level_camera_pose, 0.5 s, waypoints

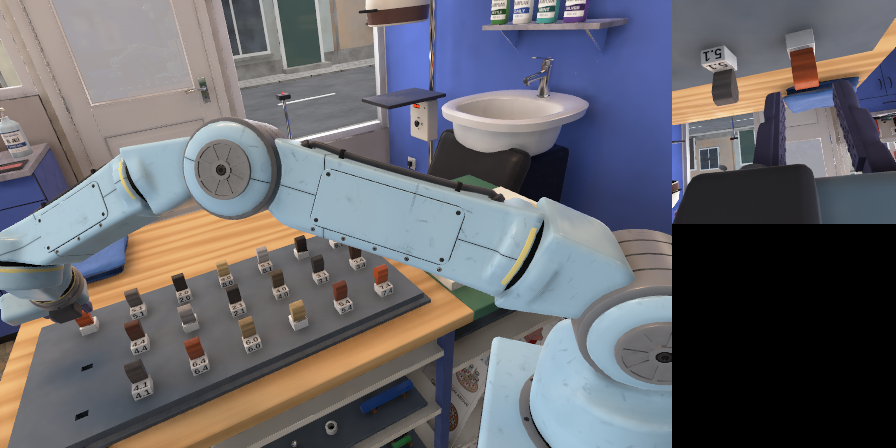R -471 394 510, -25 82 51, -90 0 -44, 34. Base. Camera 495, -5 48 88, 99 10 0
R382599378475582551410500456034 B500500500

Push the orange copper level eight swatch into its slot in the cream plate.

R378612386474582551410500456033
